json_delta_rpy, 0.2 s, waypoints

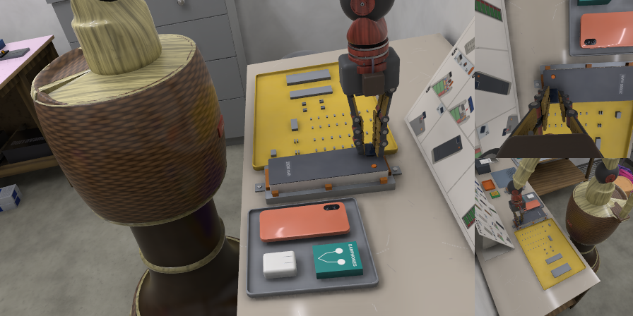R 518 -144 825, 0 0 -100, -100 -8 0, 19. Camera 435 -822 1314, -20 79 -58, 98 11 -19

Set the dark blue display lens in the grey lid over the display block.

{"arm": {"position": {"x": -0.2, "y": -0.2, "z": -3.5}, "rotation": {"roll": -0.5, "pitch": 0.1, "yaw": 0.0}, "grip": 0.26}}
